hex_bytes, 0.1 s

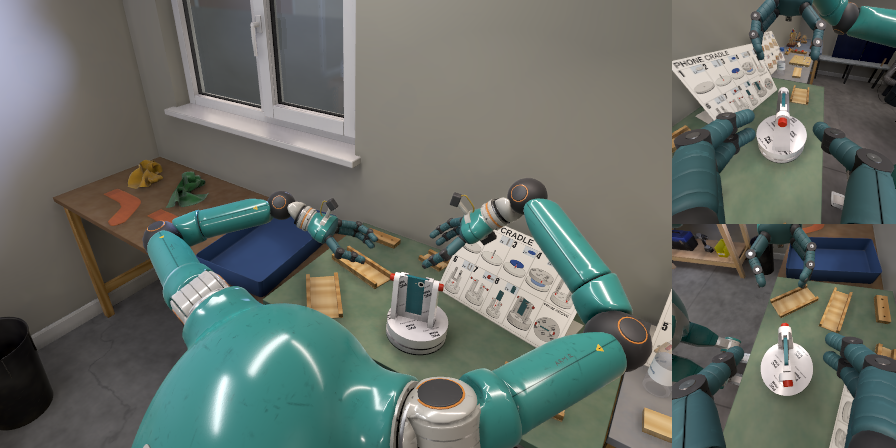R 210 588 844, -66 70 26, 37 0 93, 90, tips 0 -54 146, 12 53 147, -12 53 147. L 58 628 906, 87 34 -35, -37 -1 -93, 64, tips 0 41 145, 12 -40 147, -12 -40 146. Base. Camera 855, -1 52 85, 100 2 0

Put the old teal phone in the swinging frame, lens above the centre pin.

done
